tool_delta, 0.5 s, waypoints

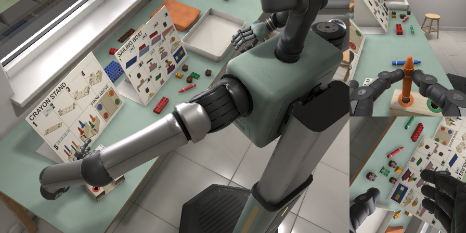R 327 1073 1228, -75 64 -14, -59 -75 -28, 56, tips 0 -48 145, 23 26 146, 0 26 147, -23 27 147. L -245 1205 718, 60 30 75, 78 0 -62, 8, tips 0 14 145, 23 -77 145, 0 -12 147, -23 -78 145. Base. Camera 1336, 3 79 61, 100 -3 0

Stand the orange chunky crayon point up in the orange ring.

R500500500500500500499i500500499m500500500r500500500 L490500503500500500492t500494498i500500500m500510496r500499500 B500500500
